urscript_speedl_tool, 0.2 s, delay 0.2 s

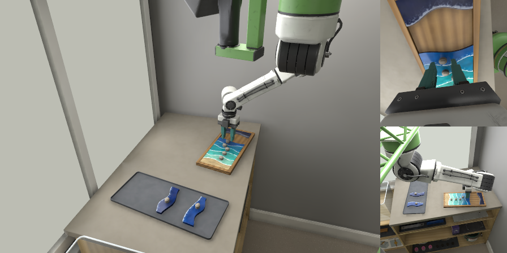R 162 748 1167, 0 100 0, 86 0 -51, 37. Base. Camera 802, -2 50 86, 100 4 0

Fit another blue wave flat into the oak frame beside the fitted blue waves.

speedl(in_tool([-0.189, 0.061, -0.003, -0.01, 0.02, 0.69]), a=5)
rq_move(156)
set_base([0.000, 0.000, 0.00])
